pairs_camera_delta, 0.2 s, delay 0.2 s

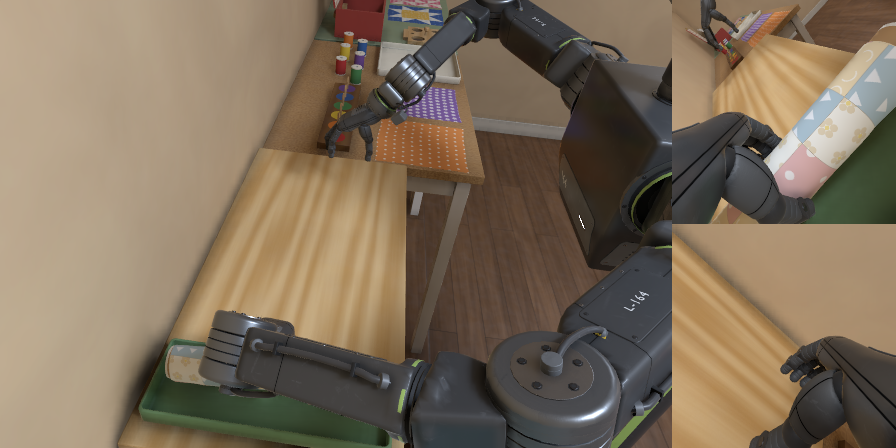R 30 -150 1036, -7 77 63, -99 -14 6, 65, tips 12 0 105, 18 78 105, 3 78 105, -10 79 102, -23 80 90. L -82 206 683, -7 77 64, -19 62 -76, 42, tips 15 -10 105, 18 -65 105, 3 -64 105, -11 -63 103, -24 -61 92. Base. Camera 661, 7 -77 -63

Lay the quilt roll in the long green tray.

R: position x=+0 y=+0 z=+0 rotation rx=-0.1 ry=+0.0 rz=+0.0 grip=+1 thumb thumb_x=+0 thumb_y=+0 thumb_z=+0 index index_x=+0 index_y=+0 index_z=+0 middle middle_x=+0 middle_y=+0 middle_z=+0 ring ring_x=+0 ring_y=+0 ring_z=+0 little little_x=+0 little_y=+0 little_z=+0 | L: position x=+0 y=+9 z=-6 rotation rx=-0.9 ry=+2.5 rz=+1.5 grip=-15 thumb thumb_x=-1 thumb_y=-16 thumb_z=-2 index index_x=+0 index_y=+6 index_z=-1 middle middle_x=+0 middle_y=+4 middle_z=-1 ring ring_x=+0 ring_y=+3 ring_z=+0 little little_x=+0 little_y=+1 little_z=+0 | base forward=+0 left=+0 turn_left=+0.0
